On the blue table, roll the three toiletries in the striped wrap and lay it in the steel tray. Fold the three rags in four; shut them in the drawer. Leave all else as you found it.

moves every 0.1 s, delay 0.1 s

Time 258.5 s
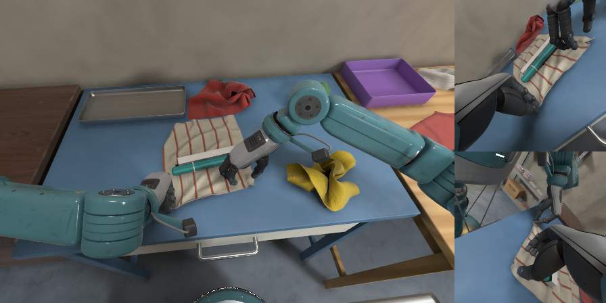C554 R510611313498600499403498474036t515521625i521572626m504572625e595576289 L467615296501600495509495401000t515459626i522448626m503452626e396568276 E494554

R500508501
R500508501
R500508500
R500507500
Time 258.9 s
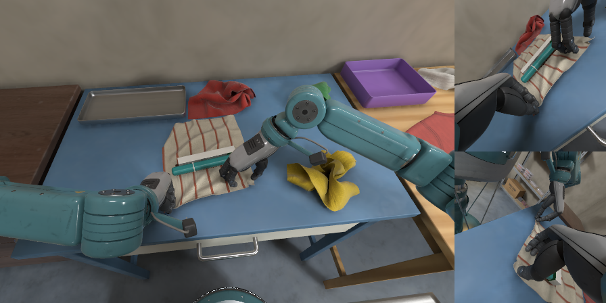C554 R510615313498600499403498475036t515521625i521572626m504572625e595577289 L467615296501600495509495401000t515459626i522448626m503452626e396568276 E494554

R500505501
R500503501
hold
R500502500
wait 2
Rt499505500i500494500m500495500
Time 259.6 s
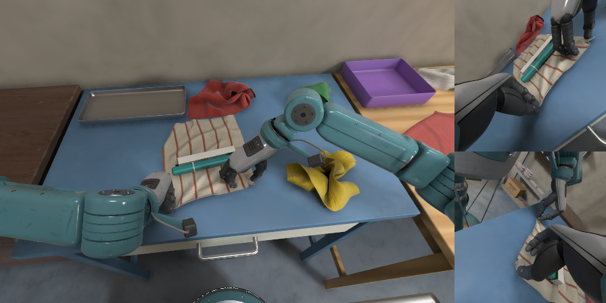C554 R510616313498600499403498475036t516521624i521572626m504572625e595577288 L467615296500600495509495401000t515459626i522448626m503452626e396568276 E494554

hold
R500503500i500494500m500495500
Rt500505500i500494500m500495500
Ri500494500m500495500
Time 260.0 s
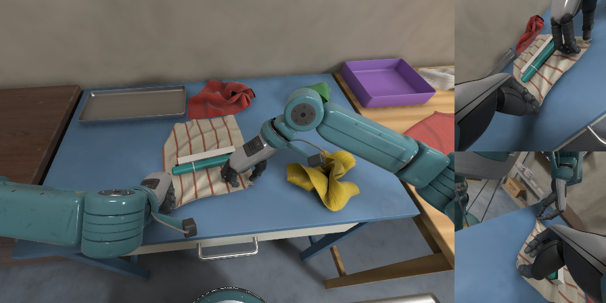C554 R510616313498600500403498475026t515525624i521565626m504567625e595577288 L467615296500600495509495401000t515459626i522448626m503452626e396568276 E494554

Rt500505500i500494500m500494500
Rt500506500i500493500m500494500
Rt500506500i500493500m500494500
R500502499t500506500i500493500m500494500
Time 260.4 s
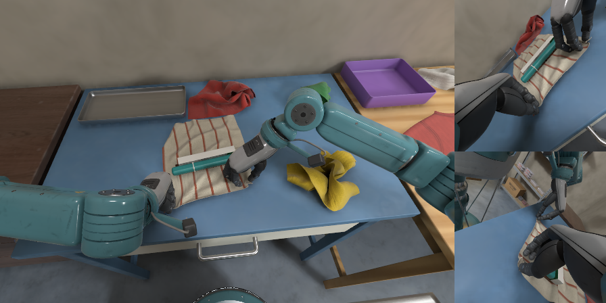C554 R510616313498600500403498475015t515529625i522558626m504560626e595577288 L467615296500600495509495401000t515459626i522448626m503452626e396568276 E494554

Rt500507499i500493499m500494499
Rt500507499i500492498m500494499
Rt500506500m500495500
R500503500t500505500m500496500
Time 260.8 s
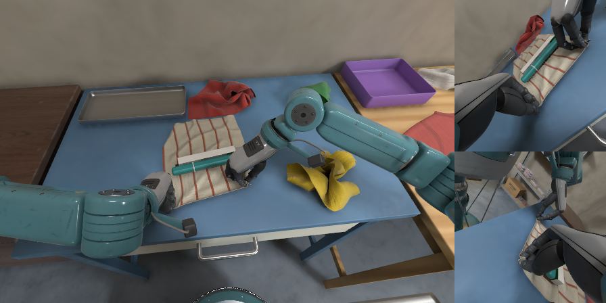C554 R510616313498600500403498475001t515535624i522550625m504552625e595577288 L467615296501600495509495401000t515459626i522448626m503452626e396568276 E494554

Rt500506500i499497499m500495500
R500503500t500503499i499499500m500499500
Rt501509497i499494498m500498499
Rt502514495i499490496m500496498
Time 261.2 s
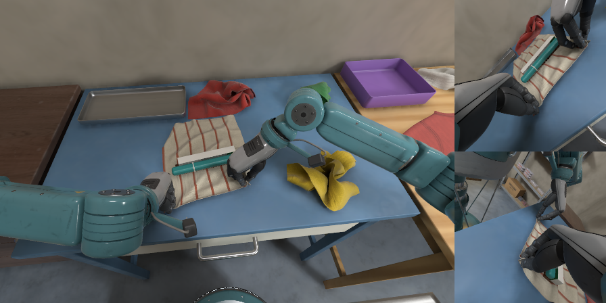C554 R510616313498600500403498475000t515537625i522550626m504549625e595577288 L467615296500600495509495401000t515459626i522448626m503452626e396568276 E494554

R500502500t502517495i498489496
hold
Rt502516495
R500503500m501498499
hold
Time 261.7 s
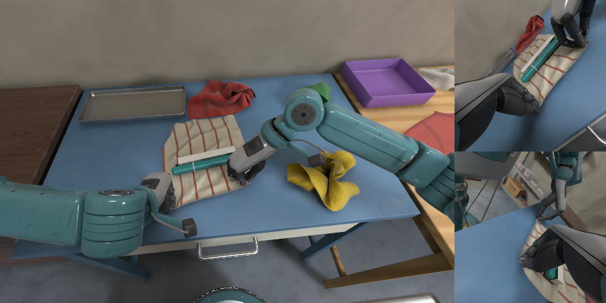C554 R510616313498600499403498475000t514538625i520550625m504546624e595578288 L467615296500600495509495401000t515459626i522448626m503452626e396568276 E494554

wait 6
R500502500
hold
R500503500
hold
hold
hold
R500501498 L500500499
R501499496500502500500 L500500499499501500500
R502498492500504500500 L501500498
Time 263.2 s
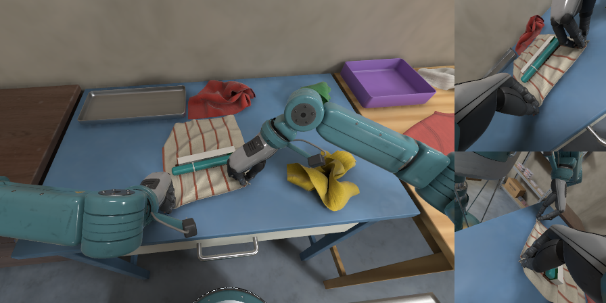C554 R510616313498600500403498475000t514538625i520550625m505546624e595578288 L467615296500600495510495401000t515459626i522448626m503452626e396568276 E494554

R503497490500505500500 L501499497
R503498489499505500500 L500499496
R503499488499505500500 L500500496
R503500488500505500500 L500501496
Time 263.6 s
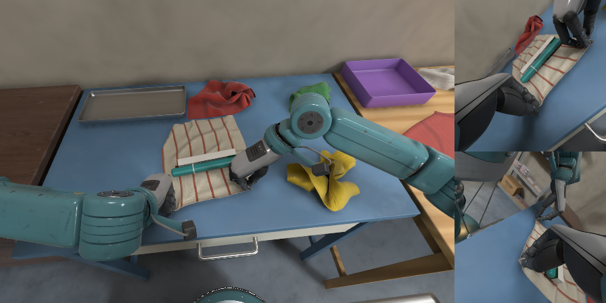C554 R511615309498600499402498481000t514538625i520550625m505545624e598578286 L467614295500600494509494401000t515459626i522448626m503452626e396568276 E494554

R503500487500506500500 L501500496
R503500488500506500500 L501500496
R503499488500505500500 L501500496
R503500490500504500500
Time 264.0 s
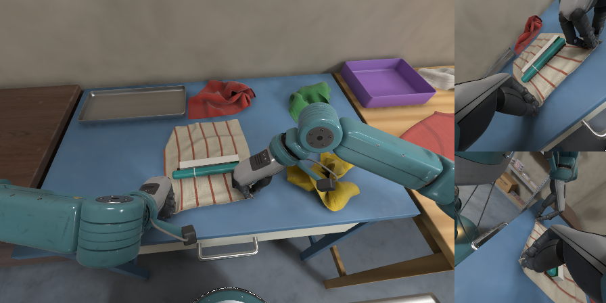C554 R512615304498600499401498489000t514538625i520550625m505545624e602578282 L467615293500600494509494401000t515459626i522448626m503452626e396569276 E494554

R502500493500503500500 L500501499
L500501499
hold
hold
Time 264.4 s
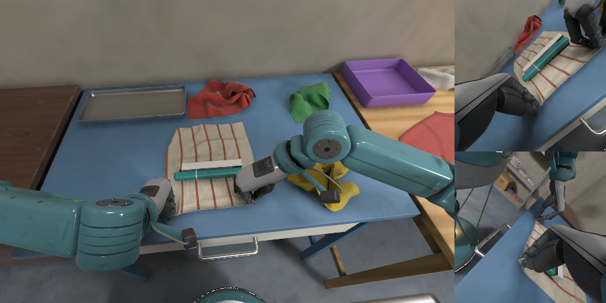C554 R513615301498600500400498494000t514538625i520550625m505546624e604578280 L467615292500600494509494401000t515459626i522448626m503452626e396570276 E494554

hold
hold
R500498501 L500497502
R500495503499501500500 L499493504499500500500
R500492505498501500500 L499488506
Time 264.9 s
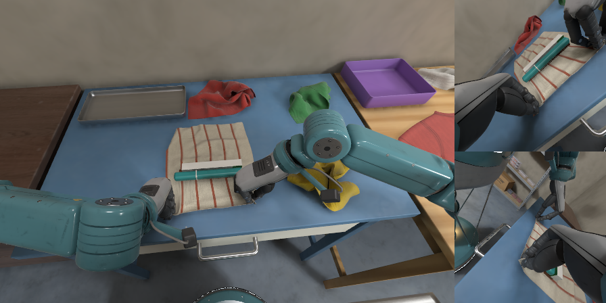C554 R513614301498600499400498494000t514538625i520550625m505546624e604578280 L468614293500600494509494401000t515459626i522448626m503452626e396569276 E494554

R500490506498500500500 L498485508498499499500
R499490508497500500500 L498485510497499499500
R499490509496501499500 L498486511496500500500
R499490510495500499500 L499487512495500500500e498485507
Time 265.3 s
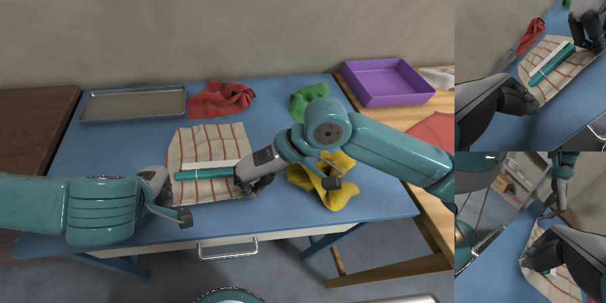C554 R513610304498600495400498495000t514538625i520550625m505545624e603577283 L467608296501600491509491401000t515459626i522448626m503452626e395566277 E494554

R499490511495500499500 L499487514494500499500e498485506
R499491511495500499500 L498488515493500499500
R499491511495500500500 L498489515493500499500
R499493512494500500500 L498491516494500500500
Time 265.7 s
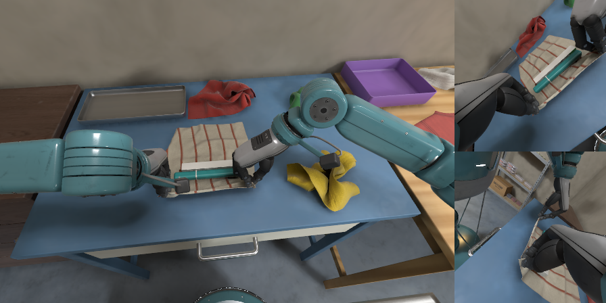C554 R513606308500599488400499495000t514538625i520550625m505545624e600575287 L466602301502598481509481402000t515459626i522448626m503452626e395560280 E494554

R499495513494500499500 L499493517494500500500
R498496514494500499500 L498495518493500499500
R498497515494500499500 L498496518493500499500
R499498515494500500500 L498498518492500499500
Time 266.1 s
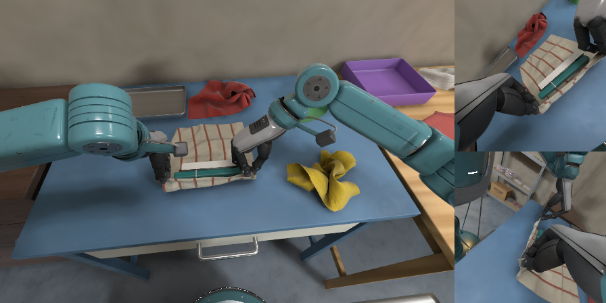C554 R512604313500598479400499495000t514538625i520550625m505546624e595574291 L466600308503596471509471405000t515459626i522448626m503452626e395557281 E494554

R499499514493500500500 L499499519492500499500
R499501513492500499500 L498502519491500499500
R499502513492500499500 L498504518491500499500
R499504512492500499500 L498507518491500499500
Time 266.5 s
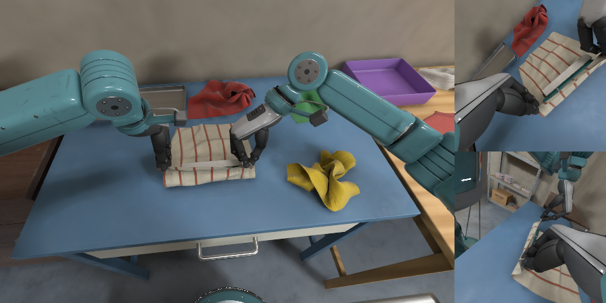C554 R512604319501595468400499495000t514538625i520550625m505546624e590573294 L465599316504591459508459409000t515459626i522449626m503452626e398556284 E494554

R499504511492500499500 L498509517491500499500
R499504511492500499500 L499511515491500499500
R499505510492501499500 L499512514491500500500
R499505509494501499500 L499514513492500500500
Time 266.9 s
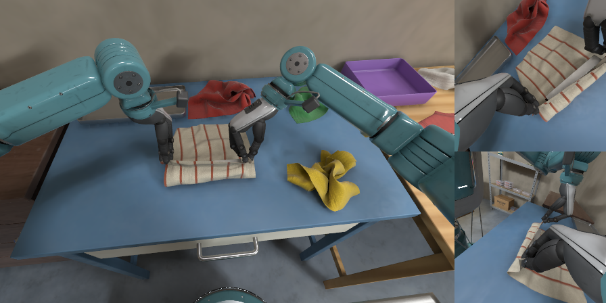C554 R511605323502590457400500495000t514538625i520549625m505546624e584572297 L465603322505585447508447416000t515459626i522449626m503452626e402557286 E494554

R499505508495500499500 L498515511494500499500
R499504506 L498513508496500499500
R499503503498500500500 L499509505497500500500
R501502501499500500500 L500505502
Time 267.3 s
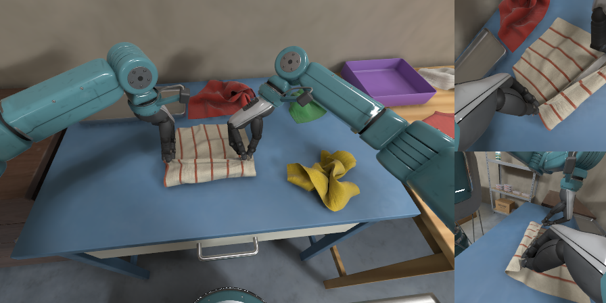C554 R511607326503587451400500495000t514538625i520549625m505546624e579572299 L464608326506579440507439421000t515459626i522449626m503452626e407559288 E494554

hold
R500500500
hold
hold
R500500502498500500500 L500500501
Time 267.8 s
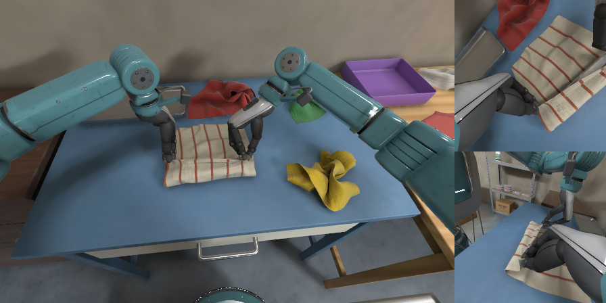C554 R511607326503587450400500495000t514538625i520549625m505546624e579572300 L464609326506579439507439421000t515459626i522449626m503452626e408559288 E494554

R499501505495500500500 L500501502
R499502508492500499500 L500502503
R499503510491500499500 L499502503
R499503510490499499500 L499503503
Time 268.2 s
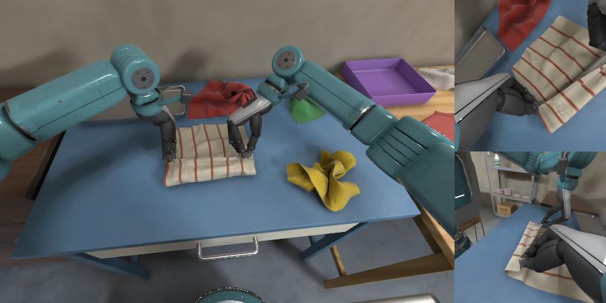C554 R511607328503582443400501495000t514538625i520549625m505546624e575571301 L464610327506579439507439421000t515459626i522449626m503452626e408559289 E494554

R499504510490499499500 L499503503
R499505510490500498500 L499504503499500500500
R500506509490500498500 L499504503
R500505506493500499500 L500503502
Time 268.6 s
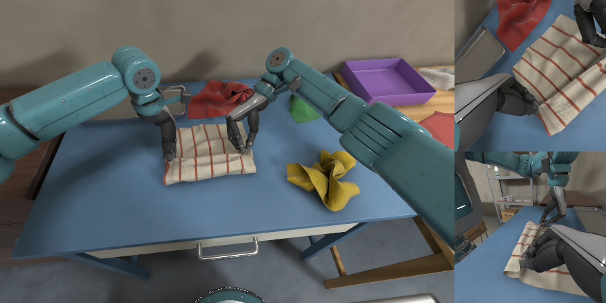C554 R511609332505572431400501495000t514538625i520549625m505546624e562566305 L464611329506579438507438422000t515459626i522449626m503452626e409559289 E494554

L499502501
R501501501
hold
hold
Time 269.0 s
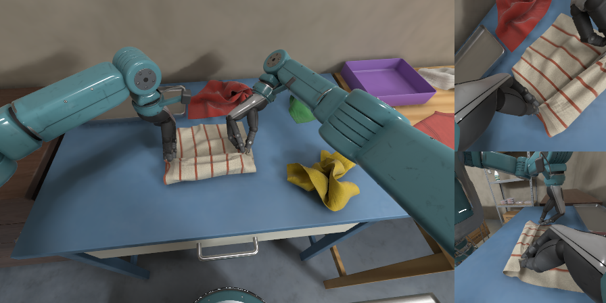C554 R511610333505569428400501495000t514538625i520549625m505546624e552561306 L463612329506579438507438422000t515459626i522449626m503452626e409560289 E494554

R500501500 L500500500502500500500
R501503500502501499500 L500500500503500500500
R501505500503502499500 L499500499504500500500
R501505500504502499500 L500500499505501500500
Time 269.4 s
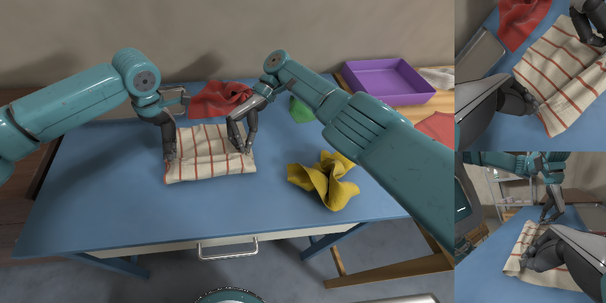C554 R511611333505571429400502495000t514538625i520549625m505546624e553562306 L463612329506580441507440420000t515459626i522449626m503452626e409560289 E494554

R500504499504501499500 L500500499505500501500e494497498
R500504499503501499500 L499500500504500501500
L499500500
hold
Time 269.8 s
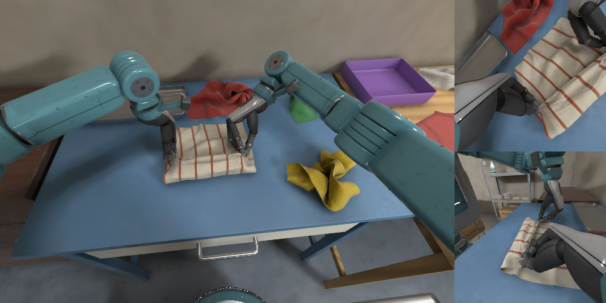C554 R511612333505574433400504497000t514538625i520549625m505546624e560566305 L463612329505584446507446416000t515459626i522449626m503452626e406559288 E494554

hold
hold
hold
hold
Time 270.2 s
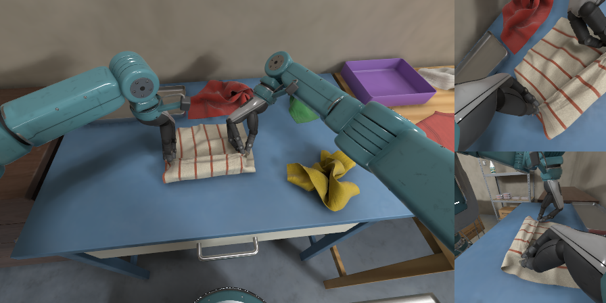C554 R511612333504574433400504498000t514538625i520549625m505546624e560566305 L463612329505584446507446416000t515459626i522449626m503452626e406559288 E494554

hold
R501500500501500500500t502513496i500492497m500501500 L500500500501500500500t501488496i498507497m501502498
Rt502502498i501506501m499510501 L500499500502500500500t501500499i499497500m500492500
R500500500501500501500t501489499i501517501m499518501 L500499499503500500500t500514499i499483501m500484500
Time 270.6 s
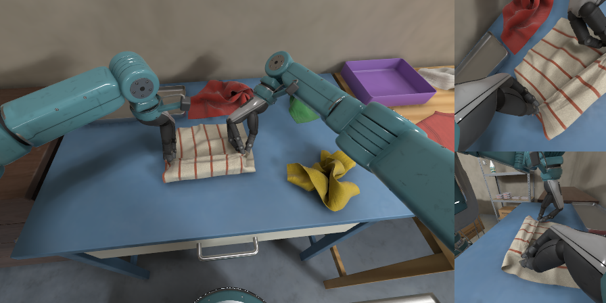C554 R511612333505574433400504498000t514538625i521549625m505547624e560566305 L463612329505585447507447416000t515459626i522448626m504451626e406559287 E494554

R500500500501500501500t501484500i500521501m500519501 L500499500503500500500t500519499i499482501m500482500
R500499500502500500500i500518499m500515501 L500499500503500500500t500517499i500484499m501485500
Rt500492500i500510499m500509500 L501499500i500493499m501491500
R499499501501500500500i500503499m500505500 L501499499502500501500
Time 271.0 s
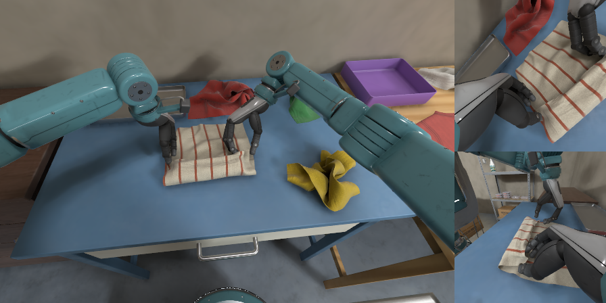C554 R511612333504575435400504498030t515524625i521570626m504568625e562567304 L463612329505587451507450414030t515476624i521430626m504431625e405559287 E494554

L500500499503500501500m500498500
R500500500501500500500 L500500500
L500500500
hold
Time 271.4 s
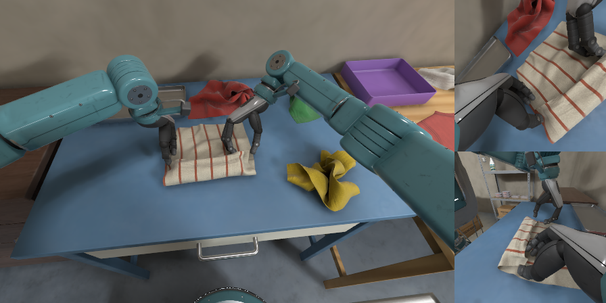C554 R511612333504576435400504498034t515522624i521571625m504571625e563567304 L463612329504588453508453412034t515478624i521429626m504429625e404559286 E494554

hold
hold
R500495503503501500500 L500496502502502499500
R499491506507502499500 L500492505505505498500
R499487508512503498500e520495500 L500488508508508496500
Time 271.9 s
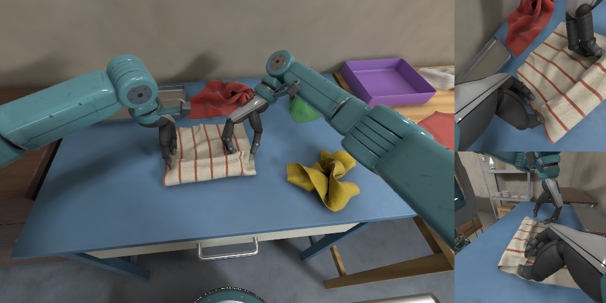C554 R511611333504577437400504498034t515522624i521571625m504571625e564567304 L463611329504589454507454412034t515478624i521429626m504428625e404559286 E494554

R498486509515504498500e523494500 L500487510509511496500
R498488510515504499500 L500490510509513496500
R498494510513504500500 L501496510509514497500
R499497510512504500500 L501499510509514498500
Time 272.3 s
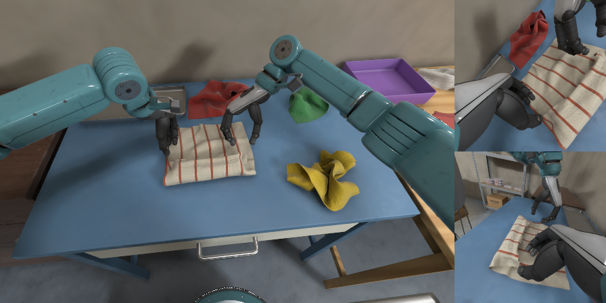C554 R510607338503588453400506504034t515522624i521571625m504571625e572565304 L464607334503593465490465407034t515478624i521429626m504428625e400558285 E494554

R499499509512504501500 L502499510509515498500
R499499509512504501500 L503499509510515498500
R498500509512504501500 L502500510510514498500
R498500509512504501500 L501500510509514497500
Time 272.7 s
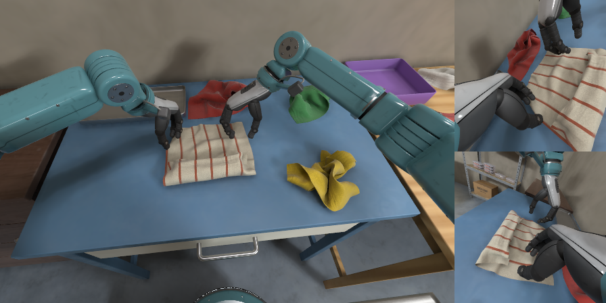C554 R509606343501595469401504511034t515522624i521571625m504571625e577566303 L464606338499597478469478407034t515478624i521429626m504428625e398558283 E494554

R498500509512504501500 L501500510509515497500
R498499509512504500500 L502500509509515498500
R498499509512504500500 L502500509509514498500
R498501510511504500500 L502501510508514498500
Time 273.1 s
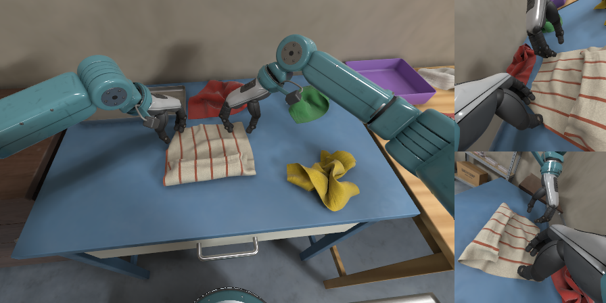C554 R508606347499599487402501518034t515522624i521571625m504571625e582567301 L465606343499600491449492414034t515478624i521429626m504428625e396559281 E494554

R498503510510505501500 L501503511507515498500
R497506512506505500500 L502506513504517498500
R497509514502506500500 L503509514502517499500
R496510516500506500500 L503510515501517500500
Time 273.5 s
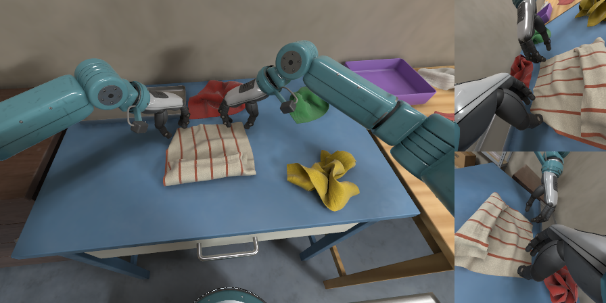C554 R508607352498600500403498524034t515522624i521571625m504571625e583568300 L466608348501600500431501428034t515478624i521429626m504428625e396561281 E494554

R496510516500506500500 L503510515500517500500e516499512
R497508513500505500500 L502508513500514500500
R498506509500503500500 L501505509500510500500
L501503504500506500500
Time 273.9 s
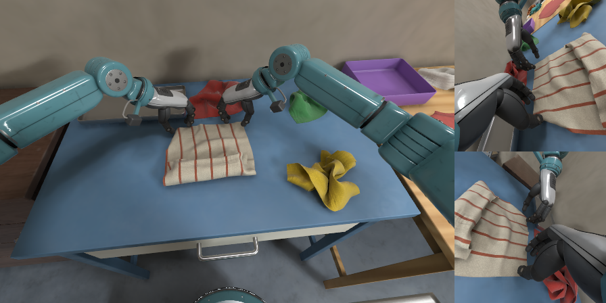C554 R506611359498600500405498532034t515522624i521571625m504571625e579569301 L467611354502600500416502446034t515478624i521429626m504428625e403561285 E494554

R499501501501501500500
hold
hold
R500502500 L501502500
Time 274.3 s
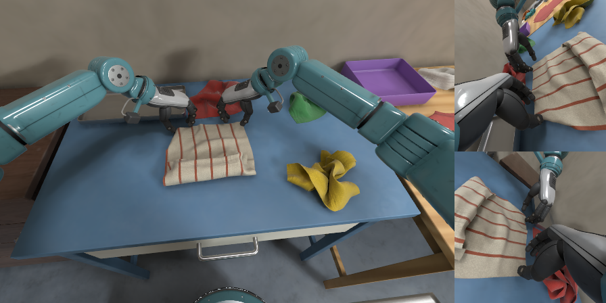C554 R506612360498600501406498534034t515522624i521571625m504571625e578569301 L467612355502600500413502450034t515478624i521429626m504428625e405561286 E494554

R499504499 L503504499501499501500
R498506498 L504506499
R498507497 L504507499
R499507498 L502507500
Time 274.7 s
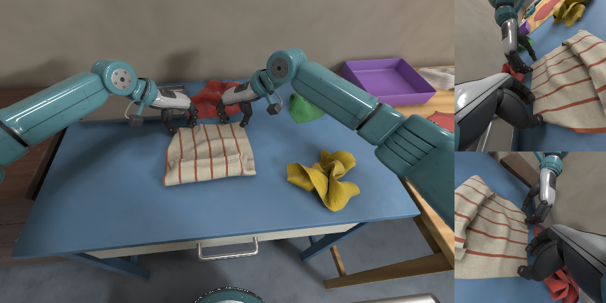C554 R505614359498600501406498534034t515522624i521571625m504571625e578570301 L468614355501600501414501449034t515478624i521429626m504428625e405562286 E494554

R500506500 L501505500
R500504500 L500504500
R500503500 L500503500
hold
